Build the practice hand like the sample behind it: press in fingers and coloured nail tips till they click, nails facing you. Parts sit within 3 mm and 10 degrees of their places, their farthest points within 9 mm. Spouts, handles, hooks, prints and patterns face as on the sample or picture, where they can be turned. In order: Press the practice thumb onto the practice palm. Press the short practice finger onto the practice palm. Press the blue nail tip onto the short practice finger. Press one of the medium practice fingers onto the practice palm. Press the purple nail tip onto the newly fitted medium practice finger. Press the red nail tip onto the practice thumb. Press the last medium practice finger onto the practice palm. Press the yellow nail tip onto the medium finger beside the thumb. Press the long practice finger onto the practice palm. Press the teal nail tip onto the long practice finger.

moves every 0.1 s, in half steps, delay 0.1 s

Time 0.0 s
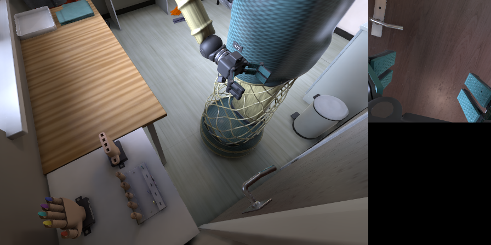C559 R557612344557507418582500557112e468515444

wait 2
R502498500
R504496501498498500500
R508494502496496499500
R510490502496494499500
R512488503496492499500e498502501
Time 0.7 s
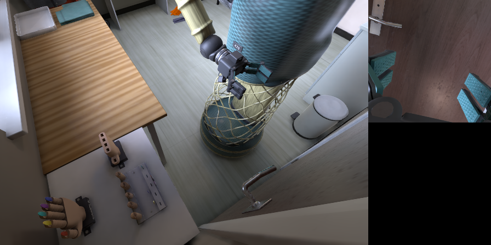C559 R558611345558506419581501558112e468516444

R513486505494492499500e498502501
R516484508492490500500e496506501
R518482509490488499500e493508502
R520480511490486498500e491508502
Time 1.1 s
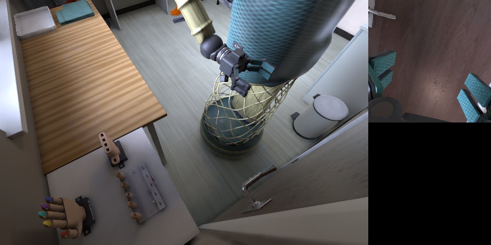C559 R561608346563502423577503563112e467516445

R523478514490484498500
R525476515488484499500
R524476519488482499500
R524476520488480499500
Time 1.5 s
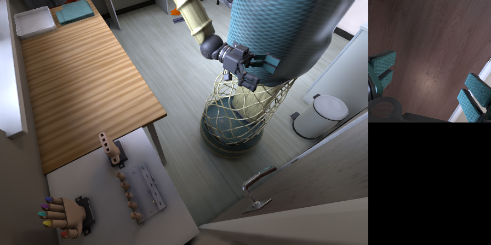C559 R566603349571495430570508571112e465518446

R525476525486480498500
R526476527485478500500
R526476529485476500500
R525476533484476500500e486516507
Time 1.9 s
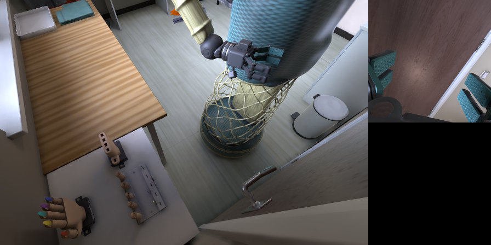C559 R571598354581488443558515580112e462520447

R524480537483474502500e482520508
R521482540483472502500e482518506
R518484542483472504500e484516506
R518488544482472506500e483516508
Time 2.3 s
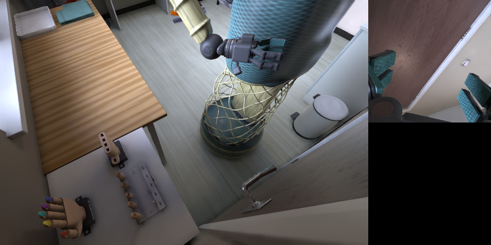C559 R576593362591483461542526587112e459523448

R515492547482472506500e483518508
R510496548482472508500e483518508
R507500547483470510500e483518508
R504504549482470512500e485518509
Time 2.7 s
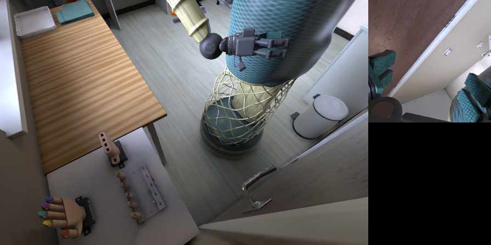C559 R579591373597484483522540589112e456527451

R500510549480470514500e485518509
R496516547480472515500e485520509
R491522543482472516500e483520508
R487526542481472518500e485520509
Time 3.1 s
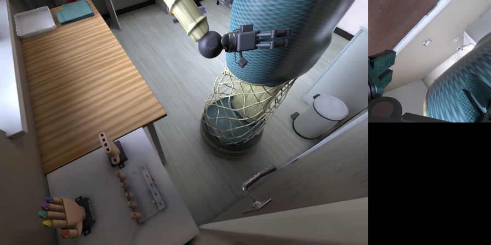C559 R579593383600494506498554584112e452531453

R482532537481474520500e485518511
R478536531480476524500e485518511
R473540526479476526500e485518511
R468542521481478526500e487520509
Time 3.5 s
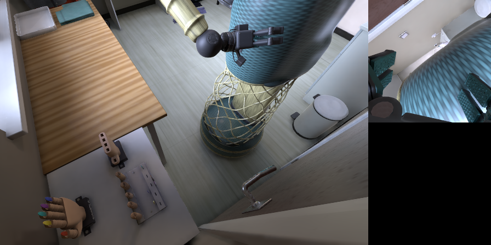C559 R575600392596511525474564573112e448536455

R465546516480480528500e487520511
R461546509479482528500e486518513
R456548501478486530500e489518512
R454548494478488531500e489516512
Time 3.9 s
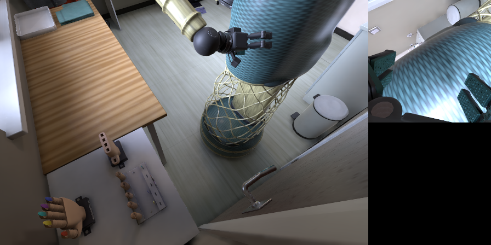C559 R567610395587534535451567556112e445541458

R449548489478488531500e489518512
R447546482480490532500e489518512
R444542476480494532500e489518512
R441540471477496533500e488516514
